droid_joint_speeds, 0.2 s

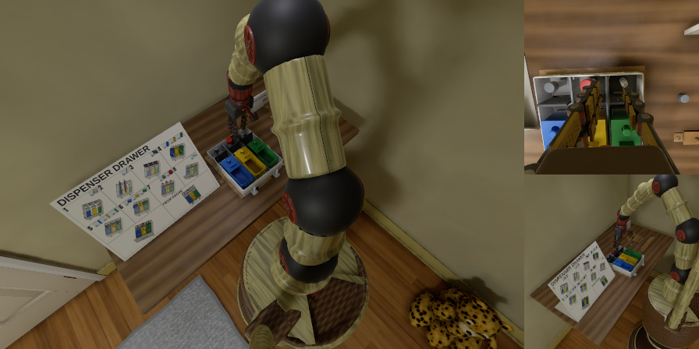R joints 23 10 32 97 8 33 -30, 562 -197 114, 16 1 -99, 1 -100 -1, 35. Torso joints 206. Base. Camera 26 147 860, 36 -32 -87, -66 -75 0

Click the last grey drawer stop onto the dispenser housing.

[0.43, 0.31, -0.13, -0.34, -0.19, 0.41, -0.27, 0.74, 0.000, 0.000, 0.000, 0.00]
